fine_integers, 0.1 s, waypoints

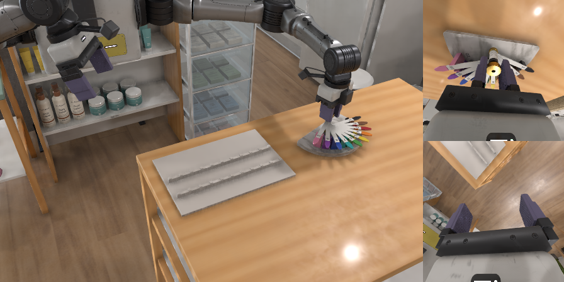R 526 -26 336, 13 31 -94, 88 -47 -3, 94. L 507 603 79, 0 0 -100, -34 94 0, 25. Base. Camera 1290 -50 768, -72 27 -64, 35 94 0
52645,-2584,33554,-25018,-14917,-4088,9400,50714,60317,7912,5484,-30922,-13,2501,0,0,0

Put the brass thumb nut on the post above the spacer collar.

52639,-2589,33546,-25019,-14918,-4085,9400,50799,60267,7780,5702,-30880,-22,3901,7,-52,-1
